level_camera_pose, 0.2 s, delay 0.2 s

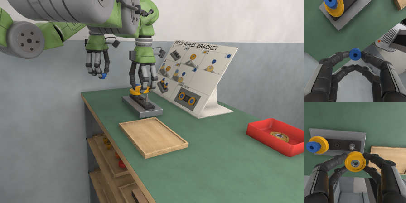R -26 213 753, 0 100 -1, 54 -1 -84, 36, tips 19 -26 146, 18 26 146, -18 26 146, -18 -26 146. L -209 188 839, 0 100 0, -23 0 -97, 22, tips 18 19 146, 18 -19 147, -18 -6 142, -18 6 142. Base. Camera 323, 2 33 94, 100 -5 0
R493553438500600499554499416036t500500500i500500500m500500500r500500500 L448547460500600500477500403022t500500500i500500500m500500500r500500500 B500500500

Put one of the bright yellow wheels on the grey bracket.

R493553440500600500567500426020t499511497i500486496m500486496r500516495 L448547460501600500477500403007t499483493i504523491m500509496r500492496
